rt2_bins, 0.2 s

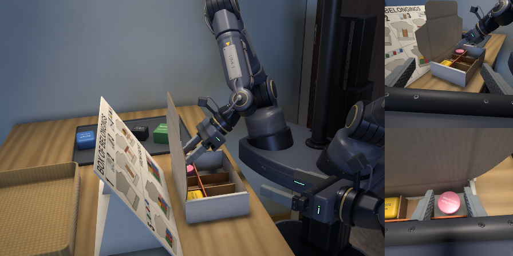R 459 -142 83, 65 -40 -65, -53 -85 0, 49. L 509 221 172, 3 -100 -7, -99 -2 -13, 110. Base. Camera 1075 589 586, -61 -69 -40, -74 67 -4

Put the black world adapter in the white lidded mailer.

0 116 118 147 129 127 137 141 128 128 128 128 128 128 0 128 128 128
